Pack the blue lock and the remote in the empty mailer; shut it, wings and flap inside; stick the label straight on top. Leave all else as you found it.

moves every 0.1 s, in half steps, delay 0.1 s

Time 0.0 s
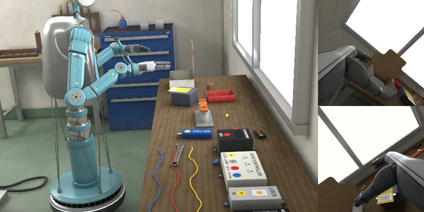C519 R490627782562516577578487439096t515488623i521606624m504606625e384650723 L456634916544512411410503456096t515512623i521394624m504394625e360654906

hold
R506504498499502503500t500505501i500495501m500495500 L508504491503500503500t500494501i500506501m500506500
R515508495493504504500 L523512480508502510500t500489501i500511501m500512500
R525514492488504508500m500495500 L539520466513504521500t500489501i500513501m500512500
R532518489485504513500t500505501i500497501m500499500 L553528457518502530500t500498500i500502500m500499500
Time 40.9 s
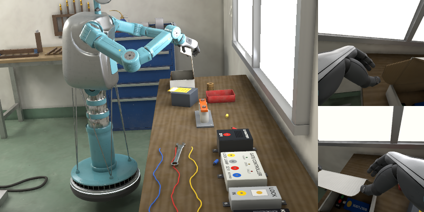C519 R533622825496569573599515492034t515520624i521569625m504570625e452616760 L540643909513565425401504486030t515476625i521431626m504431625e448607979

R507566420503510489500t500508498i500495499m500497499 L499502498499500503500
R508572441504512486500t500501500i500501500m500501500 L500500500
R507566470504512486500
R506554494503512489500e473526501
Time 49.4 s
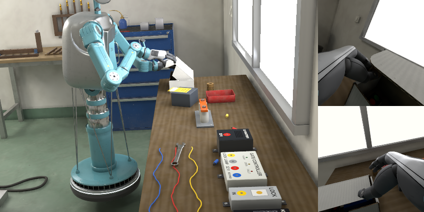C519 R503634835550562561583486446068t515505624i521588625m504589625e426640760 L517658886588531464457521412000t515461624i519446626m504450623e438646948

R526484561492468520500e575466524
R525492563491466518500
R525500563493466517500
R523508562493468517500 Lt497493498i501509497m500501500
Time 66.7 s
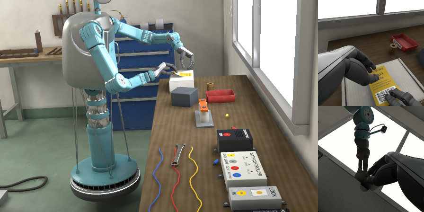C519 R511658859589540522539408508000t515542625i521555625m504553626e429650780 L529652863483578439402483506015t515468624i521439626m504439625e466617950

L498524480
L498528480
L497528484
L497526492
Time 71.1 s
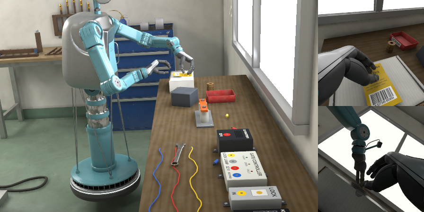C519 R499653860589540522539408509018t515530624i521564625m504564625e423651778 L528659859484577439401484506014t515468624i521439626m504439625e465621946

R502502499 Lm498476506
hold
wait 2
R506502498
hold
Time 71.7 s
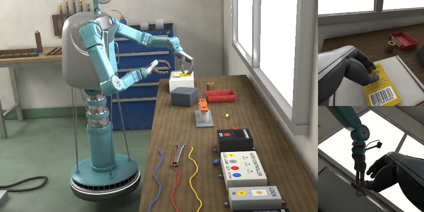C519 R499654860589539522539408508018t515530624i521564625m504564625e423652778 L528659859484577439401484506014t515468624i521439626m504439625e465621946

R506504498 Lm498475506
hold
hold
hold
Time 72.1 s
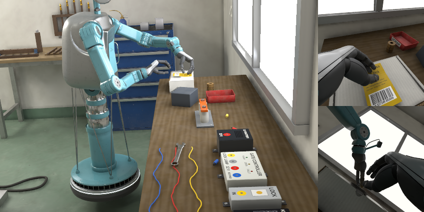C519 R500654860589539522539408509018t515530624i521564625m504564625e423651778 L528659859484577439401484506015t515468624i521439626m504439625e465621946

R504494480t500494500i501505500m501505500 L497512499
R506488456t500488500i501511500m501511500e501482458 L491502499
R510482429t500484500i500516500m500515500e498470435 L480494498m499477505
R513478411t500484500i500516500m500516500e491460421 L471492501m499482503
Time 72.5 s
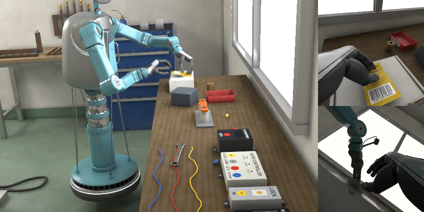C519 R500652853589540522539408509034t515523625i521571626m504571625e423650774 L527657859483578439402484506019t515468624i521439626m504429628e465621947

R517478399e487452416 L466502501m500491501
R520478394e485446416 L468514500m499500500
R522480394e482440422 L475524502m500505500e491506511
R524480393e482436428 L484530503m499509499
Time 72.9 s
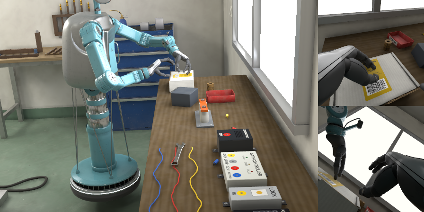C519 R504647831589540522539408509060t515510624i521584625m504584625e420640756 L521657858484577439401485506026t515469624i521439626m504416630e463622950

R524482393 L488532502m499513498
R524482395 L490530501m498517497
R523484404 Lm498518497
R519486418 Lm498519496
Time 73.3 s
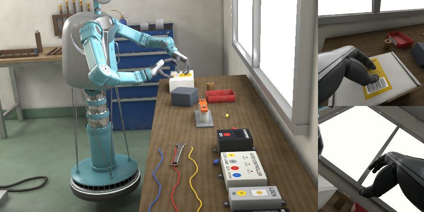C519 R509643809589540522539408509060t515509624i521584625m504585625e416626742 L521658859486577438401486506022t515469624i521439626m506424628e462622951

R512490441 Lm498519496
R507492464 Lm499511497
R503498484 Lm499504500
L496508501m499500501
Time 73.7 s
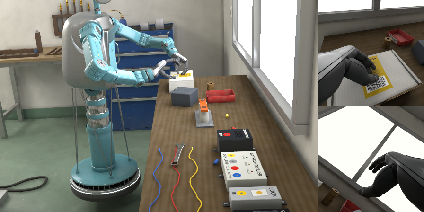C519 R511641797589540522539408508060t515509624i521584625m504585625e413618736 L520660859484577439401484506011t515468624i521439626m504446622e462622951

L492500501m499497502
L488492502m499495502
L477484501m499494502
R500500500 L469482502m500495502
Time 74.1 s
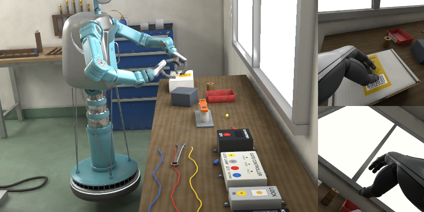C519 R511641797589540522539408508060t515509624i521584625m504585625e413618736 L518659859483578439402483506012t515468624i521439626m503443624e462622951

L465494503m501496501
L467510502
L477520501
L487522500
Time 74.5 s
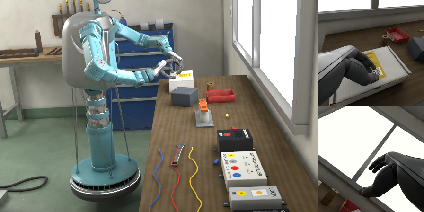C519 R511641797589540522539408508060t515509624i521584625m504585625e413617736 L511658859483578439402483506015t515468624i521439626m504438625e460623954

L496516499
L496516501
hold
Lm499498502
Lm499497502
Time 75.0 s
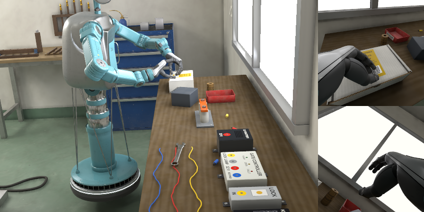C519 R511641797589540522539408508060t515509624i521584625m504585625e413617736 L510660859484577439401484506014t515468624i521439626m504440624e459625955

Lm499497503
hold
L496510501m499496503
L494502502
L495488504501498502500t500503501i500497500m499493503
L499468515502492499500t500508501i500491500m499487502
L502448533501486496500t500513500i500486500m500484500
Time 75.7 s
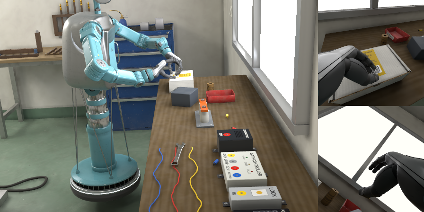C519 R511641797589540522539408508060t515509624i521584625m504585625e413618736 L510659860484578439402483505017t515469624i521438626m504436627e459624955

L505446559501482491500t500516500i500483500m500485498e486474547
L508454582501480489500t500513499m501491498e474472561
L511466597501480491500e462472569
L511478604502482493500e452472573
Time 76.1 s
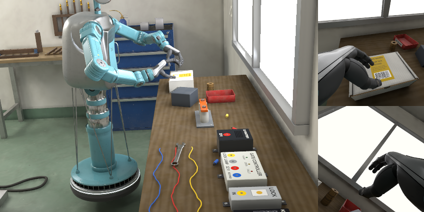C519 R511641797589540522539408508060t515509624i521584625m504585625e413617736 L511648872496579438401489493050t515485625i521421626m504419626e455620964

L510482606501484491500e447468570
L510486606499484492500
L511484604500484494500
L511484597502486493500
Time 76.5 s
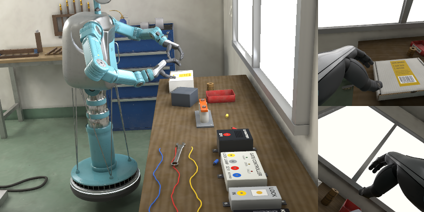C519 R511641797589540522539408508060t515509624i521584625m504585625e413618736 L514644895509579439402496480055t515488624i521419626m504418625e444613979

L509486577502488493500
L506490555501490496500
L503494528
hold
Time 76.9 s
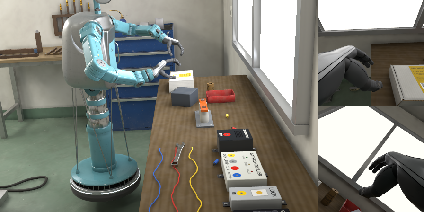C519 R511641797589540522539408508060t515509624i521584625m504585625e413618736 L516640912518579441404500471055t515488624i521419626m504418625e435607988

hold
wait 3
R498500501
hold
hold
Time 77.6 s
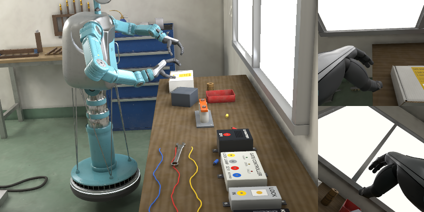C519 R511641797589540522539408508060t515509624i521584625m504585625e413618736 L516640913519579441405500470055t515488624i521419626m504418625e434606988

hold
L505504484501502502500t500493500i500506500m500506500
L511508463499506503500t500488500i500511500m500511500
R500500500 L518510439499510504500t500488500i500512500m500512500
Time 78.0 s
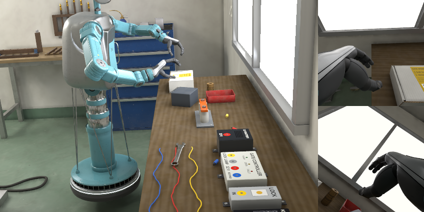C519 R511641797589540521539408508060t515509624i521584625m504585625e413617736 L517641910517579441404499471049t515485624i521422626m504421625e435607987

L522510421500514506500t500490500i500513500m500512500e560526451
L524512408501516508500t500491500i500506500m500511500e567524440
L527512405498516507500t500492500i500506500m500505500e566524432
L527514403498516507500t500497500m500504500e563522429
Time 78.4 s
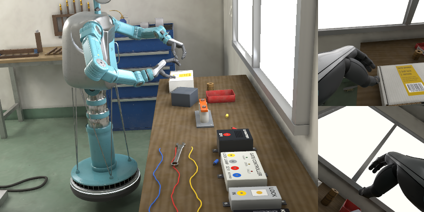C519 R511641797589540521539408508060t515509624i521584625m504585625e413617736 L521643893507579439402494482022t515472624i521435626m504436626e447613977

L527514403498516507500i500502500m500501500e560516425
L525518403499516509500t500498499i500504499m500503499
L524524408499518509500t500499500i500501500m500501500
L519532418500518506500t500499500i500502500m500501500
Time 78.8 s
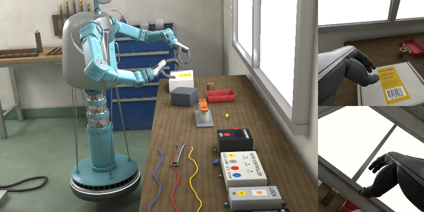C519 R511641797589540521539408508060t515509624i521584625m504585625e413617736 L526647872494579438401488494015t515469624i521439625m504438625e460616961

L513538432500516506500t500498500i500502500m500501500
L508542455499512504500t500499501i500499500m500499500
L505542477499506503500m500499500
L501536491
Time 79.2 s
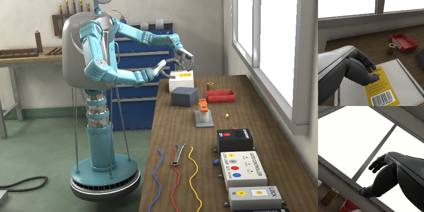C519 R511641797589540521539408508060t515509624i521584625m504585625e413617736 L529655859484578440402483505014t515468624i521439626m504439625e466619947

L499526498
L500518500500500500500
L499516503
hold
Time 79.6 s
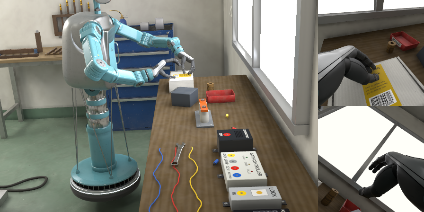C519 R511641797589540522539408508060t515509624i521584625m504585625e413617736 L529659858484577439401484506014t515468625i521438626m505440624e466621945

hold
Lt500500499m499497502
hold
Lm499496503
L497514503m499496503
hold
Lm498495504
L497510503m498494504
L495502504t500504501i500497500m498490504
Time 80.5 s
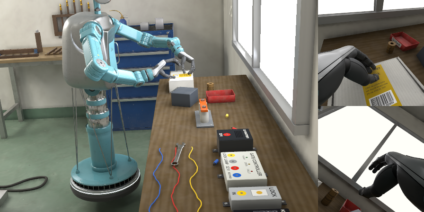C519 R511641797589540522539408508060t515509624i521584625m504585625e413617736 L529659858484577439401484506014t515468624i521438626m504441624e466621945

L494488508501496502500t500509501i500492500m499483503
L495468516502492499500t500514500i500487499m499477501e499484522
L491450537501488496500t500517500i500483500m499473499
L483446558501482491500m501490498
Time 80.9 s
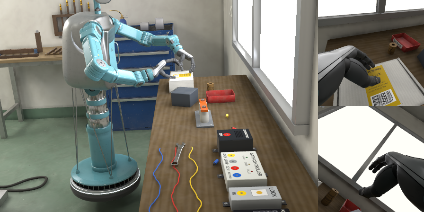C519 R511641797589540522539408508060t515509624i521584625m504585625e413617736 L528654861487578439401485502039t515478625i521428625m503421627e465620948

L478458581501480491500m502501499
L475468597501482491500i500498500
L474476606501482491500
L474482606499484492500e440478585
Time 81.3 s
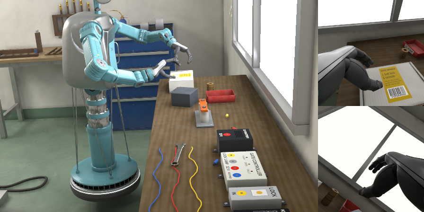C519 R511641797589540522539408508060t515509624i521584625m504585625e413617736 L524645879501579439401492488056t515488625i521418626m504417626e458617963

L474486606500484494500e436470580
L473488604500486494500e432468573
L476488594502486493500e435466564
L479488583503488495500
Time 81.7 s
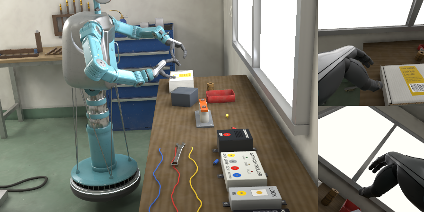C519 R511641797589540522539408508060t515509624i521584625m504585625e413617736 L519642902513579440403498476056t515488625i521418626m504417626e444612980

L485490558501492497500
L492492532499494498500
L498498513
hold
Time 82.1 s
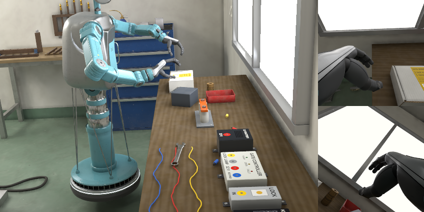C519 R511641797589540522539408508060t515509624i521584625m504585625e413617736 L516640913519579441405500470056t515488625i521418626m504417626e435606988

L500500500
hold
L500500500
hold
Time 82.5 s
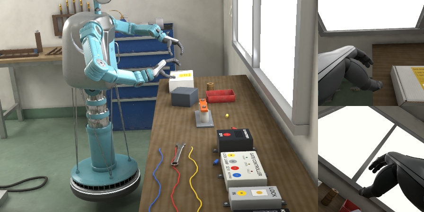C519 R511641797589540522539408508060t515509624i521584625m504585625e413617736 L516640913519579441405500470056t515488625i521418626m504417626e434606988

hold
hold
hold
hold
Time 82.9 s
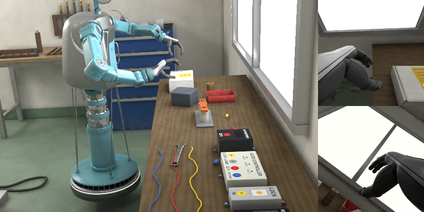C519 R511641797589540522539408508060t515509624i521584625m504585625e413617736 L516640913519579441405500470056t515488625i521418626m504417626e434606988

done
